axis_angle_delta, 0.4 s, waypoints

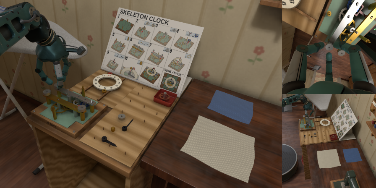R 371 280 850, 1 0 -100, -92 -38 -1, 31, tips 0 -24 152, 20 12 152, -21 12 153. Base. Camera 169 -356 1263, 56 59 -58, 76 -64 9

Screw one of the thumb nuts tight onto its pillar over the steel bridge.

position: 0.1 0.0 -0.9; rotation: 0.11 -0.11 0.99 9.5; gripper: 3.0; thumb: 0.0 0.1 0.0; index: 0.0 0.0 0.0; middle: 0.0 0.0 0.0
base: 0.0 0.0 0.0
